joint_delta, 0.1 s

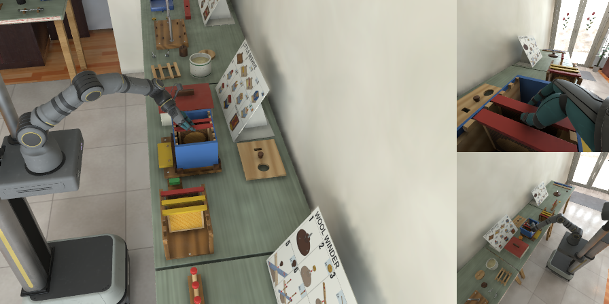R joints -4 51 30 81 93 -71 -5, 632 88 166, 67 -2 -74, -2 -100 1, 8, tips 13 25 105, 13 53 106, 6 37 54. Torso joints 584. Base. Camera 552 -1316 1350, 12 72 -69, 99 -16 0

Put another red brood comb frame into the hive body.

R500500500500500500500492t500502499i500498500m500500500 B500500500
